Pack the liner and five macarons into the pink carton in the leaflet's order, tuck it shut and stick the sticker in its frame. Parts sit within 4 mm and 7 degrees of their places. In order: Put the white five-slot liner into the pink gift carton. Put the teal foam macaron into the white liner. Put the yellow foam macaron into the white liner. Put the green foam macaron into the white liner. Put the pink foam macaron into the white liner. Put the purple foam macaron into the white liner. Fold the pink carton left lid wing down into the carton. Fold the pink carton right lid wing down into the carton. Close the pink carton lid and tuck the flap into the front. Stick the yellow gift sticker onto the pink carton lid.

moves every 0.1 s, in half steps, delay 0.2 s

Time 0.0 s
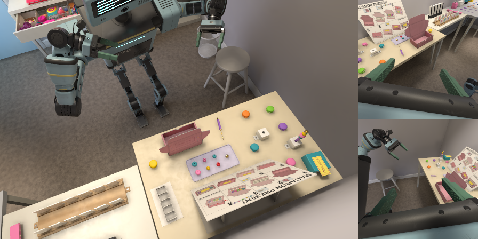C562 R428653417590543505519473406110e361695377 L529689456477551417411523539110e537704565

hold
R501506492500500502500e488502501
R502516480502502504460e462510503
R505532457505504505460e451526508
R506550433505504509460e458546515
R508562416506506513464e468554518
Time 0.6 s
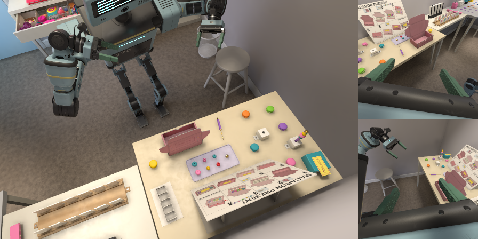C562 R429656412589545505518475405082e355698378 L529689456477551417411523539110e537704565

R509566408506508515500
R509568406506508515500
R509570406506508515500
R509570406506508517500
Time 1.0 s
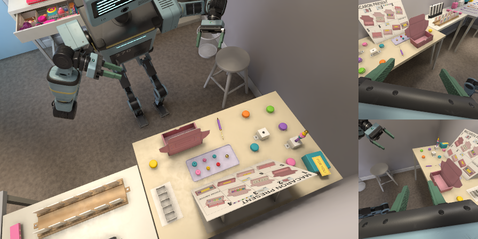C562 R431670393584555503516481403046e349708382 L529689456477551417411523539110e537704565

R509568406504508518500
R509568406504508518500
R507570406506508519500
R507570406506508519500
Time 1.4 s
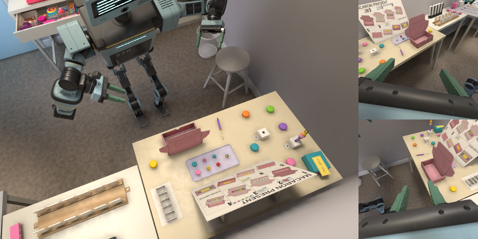C562 R433686373576565502513487402046e346712384 L529689456477551417411523539110e537704565

R509568406504508520500
R509568408504508520500
R509568408502508520500
R507570406503508522500
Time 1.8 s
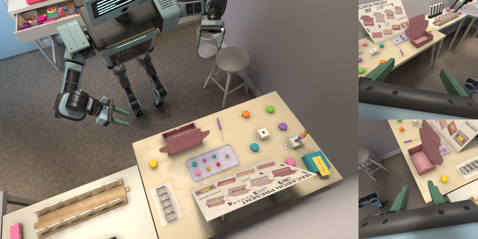C562 R434699355566575502510493401046e348712383 L529689456477551417411523539110e537704565

R507568406503508522500
R509566408503508522500
R509564412503508522500
R507550429502508518500
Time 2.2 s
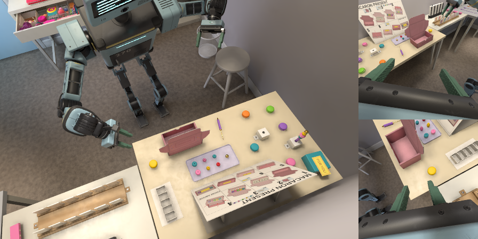C562 R436716333552586501506498400046e358706380 L529689456477551417411523539110e537704565

R506534449499506512500
R503516471499504506500
R503504490
hold
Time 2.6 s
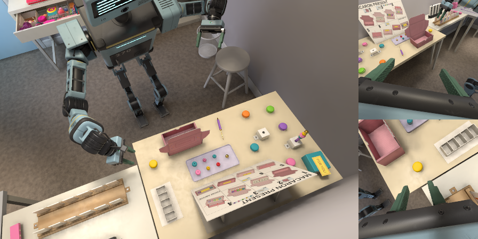C562 R437725322543590501502500400046e367701378 L529689456477551417411523539110e537704565

hold
hold
hold
hold
B501498502
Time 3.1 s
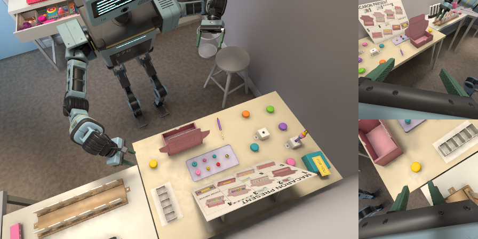C562 R437725322543590500502500400046e367701378 L529689456477551417411523539110e537704565

B503493505
B506489508
B508484511
B510480515
B511477518
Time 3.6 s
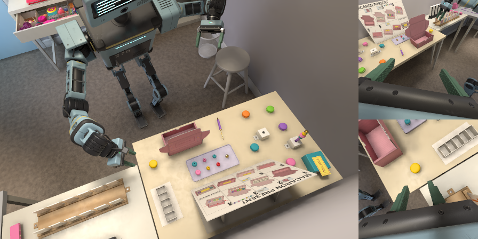C562 R438725320543590501503500400046e367701376 L528689455478551417411523538110e535704565

B513474520
B515471522
B517468524
B518466526
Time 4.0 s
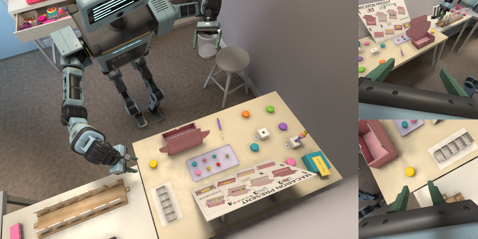C562 R442725312542590503509500400046e368701361 L524689452483551416408523533110e522704561

B518464528
B519463528
B519463529
B519463529
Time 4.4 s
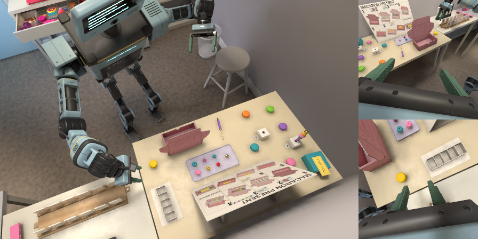C562 R448725303542590506516500401046e370701349 L519689448489551415406523526110e512704558

B519463528
B519464527
B518465527
B517467526
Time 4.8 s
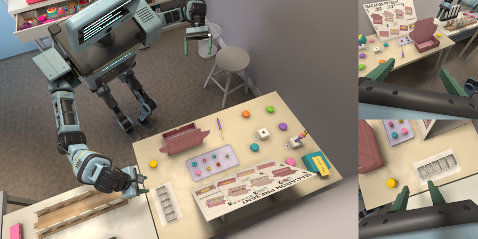C562 R456725291541590510525500403046e375701327 L514689442497551414404523517110e494704549

B516469524
B514472521
B513475519
B511479516
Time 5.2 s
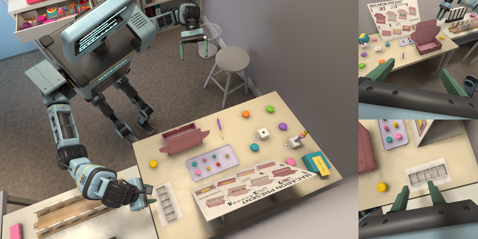C562 R464725282540590514532500405046e380701312 L510689437503551414403523510110e482704543

B509482514
B506486510
B504491507
B502495504
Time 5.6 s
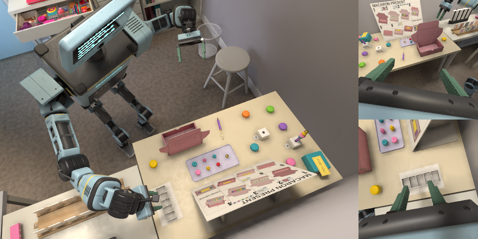C562 R469725276540590516537500407046e383701304 L507689434507551414403523505110e476704539

hold
hold
hold
R502512500
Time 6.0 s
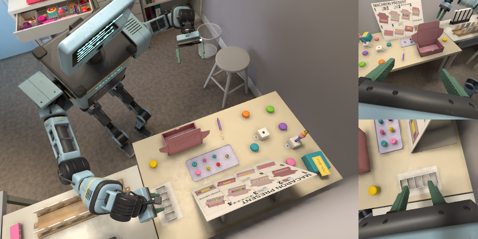C562 R470725275540590516538500407046e384701302 L507689433508551415403523504110e475704538

R502526500
R504542501
R504552501
R504546501
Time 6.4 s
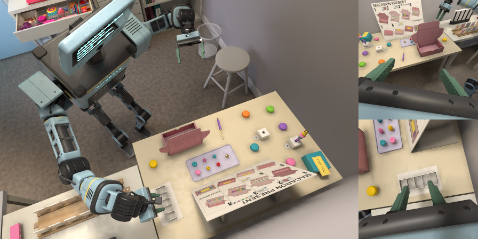C562 R470728275540590516538500407046e383703303 L507689433508551414403523505110e475704538

R502532500
R502514500
R500506500
hold
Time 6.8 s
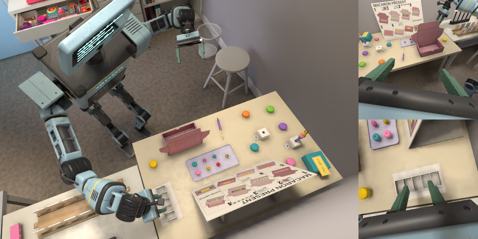C562 R471737276540590516538500407046e383706304 L507689433508551414403523504110e475704538

hold
R502508504
R503520508
R505534509500498502500
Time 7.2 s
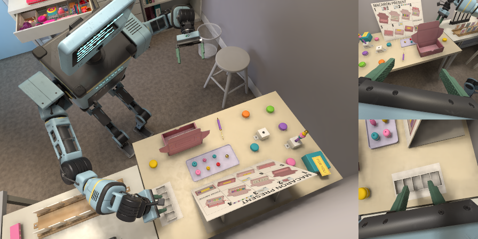C562 R471738276540590516538500407046e383706304 L507689433508551414403523504110e475704538

R505544509
R505548507
R502546504
R502532502
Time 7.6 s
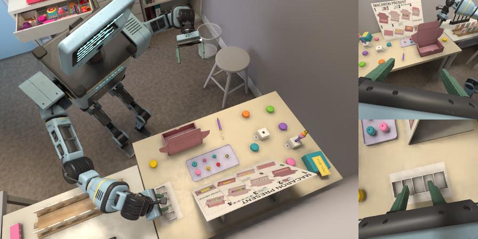C562 R472747278539591516539500408046e383710306 L507689433508551414403523504110e475704538

R502522502
hold
R500504500
R500500500500500498497
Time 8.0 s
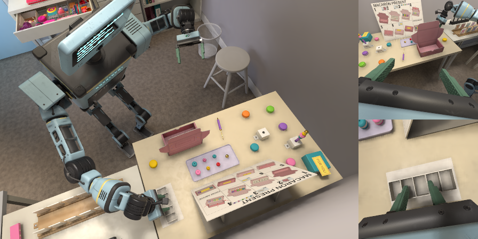C562 R473752278539591516539500408046e384712306 L507689433508551414403523504110e475704538

hold
R500500500500500500500
R500500500500500500497
hold
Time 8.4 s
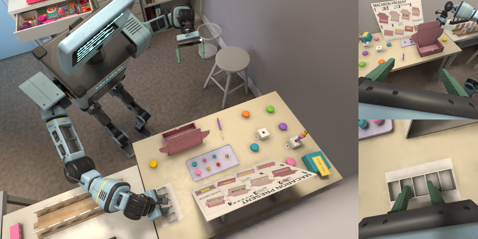C562 R473752278539591516539500408043e383712306 L507689433508551414403523504110e475704538

R500500500500500500497
hold
R500500500500500500497
hold
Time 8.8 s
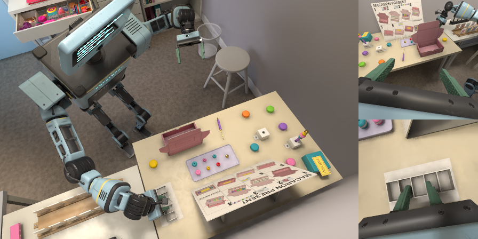C562 R473752278539591516539500408037e383712306 L507689433508551414403523504110e475704538

R500500500500500500497
hold
R500500500500500500497
hold
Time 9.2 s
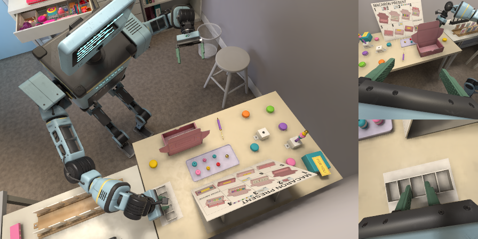C562 R473752278539590516539500408031e383712306 L507689433508551414403523504110e475704538

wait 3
R500490500
R497478504500502502500
R480466519502508502500
R462462535504514503500
R446464549505520505500e436530490
R437470564505526507500e431534494
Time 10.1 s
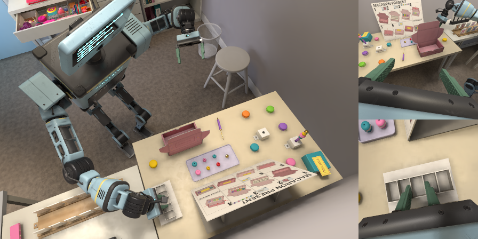C562 R470747281539591515535501406031e377713304 L507689433508551414403523505110e475704538

R433474577507532507500e429532499
R434472583507534507500e436526500
R438474586505536507500e450522502
R445472589503536506500e464518504
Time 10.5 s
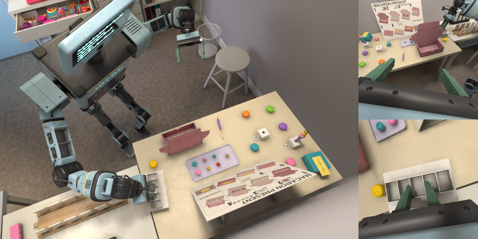C562 R457740294538592510514505401031e363719303 L507689433508551414403523505110e475704538

R457472590503536506500e480508502
R465474589500538504500e491484491
R477476588500540504500e506464481
R488478584500538502500e524454479
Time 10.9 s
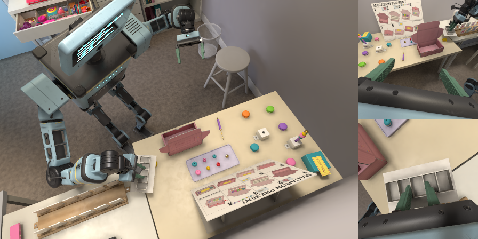C562 R446734310537593502490506401031e358722304 L507689433508551414403523505110e475704538

R502482580498538502500e546456484
R512484577496538500500e570462495
R523486574496538499500e585464506
R535490570496538499500e594460515
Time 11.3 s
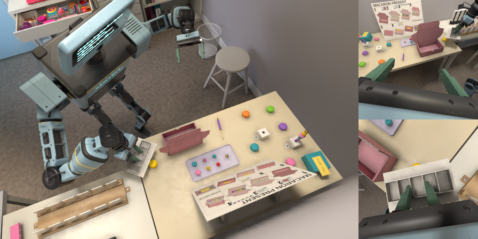C562 R444729328535593490462504408031e363713300 L507689433508551415403523505110e475704538

R545492569496538497500e604450523
R554494566495538495500e604442529
R562498563495538493500e606434541
R570498562493538493500e605426551
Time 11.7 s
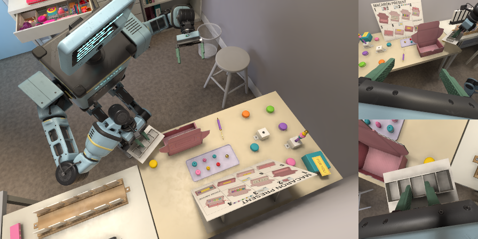C562 R450727344533591476438502422031e382704303 L507689433508551415403523504110e475704538

R578500561493538491500e603426566
R584502560493536489500e594428575
R584504556495534489500e583430582
R581504554495532489500e574434590
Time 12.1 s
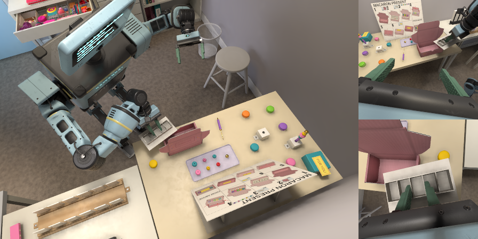C562 R468727359530587460417503445031e410686319 L507689433508551415403523504110e475704538

R566502542497526488500e554450576
R546502529497516492500e533470554
R524500513500508496500
hold
